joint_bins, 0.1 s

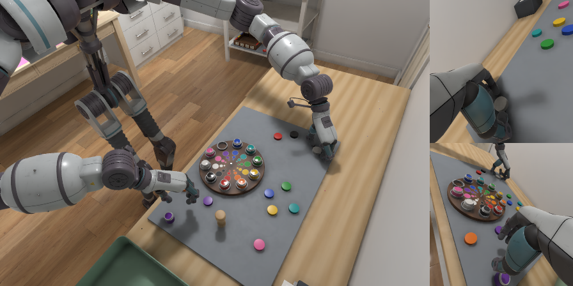R joints 43 67 -54 122 52 -45 14, 535 -237 75, 1 1 -100, 77 64 1, 46, tips 22 25 153, 30 91 155, 6 91 154. L joints 74 40 -76 69 76 -39 -9, 844 232 11, 0 0 -100, -82 57 0, 28, tips 24 -25 133, 25 -91 135, 9 -54 93. Torso joints 535. Base. Camera 930 -486 846, -42 50 -76, 82 56 -8

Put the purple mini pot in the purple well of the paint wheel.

124 133 129 125 130 134 129 98 128 128 128 128 128 128 128 128 128 128 128 128 128 128 128 128 60 128 128 128 128 128 128 128 128 128 128 128 128 128
